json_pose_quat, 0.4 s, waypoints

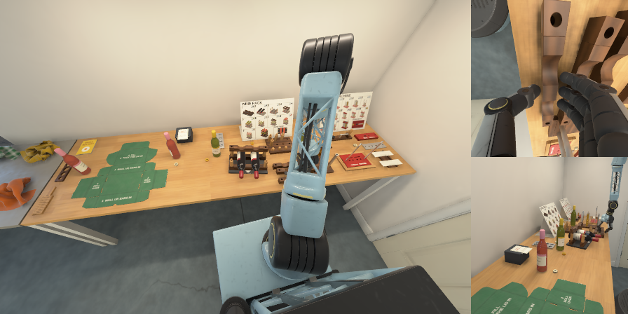R 443 -338 40, 15 -23 -96, 98 -7 17, 34, tips 0 -30 176, 30 28 178, 0 28 178, -30 28 178. Base. Camera 14 186 922, 61 -14 -78, -23 -97 0
{"arm": {"position": [0.443, -0.338, 0.040], "rotation": [0.138, 0.731, 0.668, -0.024], "gripper": 0.034, "thumb": [0.000, -0.030, 0.176], "index": [0.030, 0.028, 0.178], "middle": [0.000, 0.028, 0.178], "ring": [-0.030, 0.028, 0.178]}, "base": [0.000, 0.000, 0.000]}

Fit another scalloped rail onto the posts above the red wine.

{"arm": {"position": [0.443, -0.338, 0.036], "rotation": [0.139, 0.731, 0.668, -0.024], "thumb": [0.000, -0.029, 0.176], "index": [0.030, 0.028, 0.179]}}
